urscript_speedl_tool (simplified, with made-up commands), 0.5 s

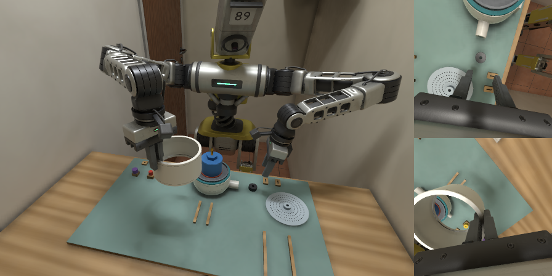R -124 338 418, 0 100 -1, -68 -1 -73, 7. L 206 475 564, -18 98 6, 20 -3 98, 41. Base. Camera 583, 0 53 85, 100 -1 0

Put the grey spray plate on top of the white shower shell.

right: speedl(in_tool([0.017, -0.218, -0.012, 0.00, 0.00, -0.28]), a=5)
right: rq_move(254)
left: speedl(in_tool([-0.139, -0.130, 0.057, 0.05, -0.30, 0.00]), a=5)
left: rq_move(159)
set_base([0.000, 0.000, 0.000])
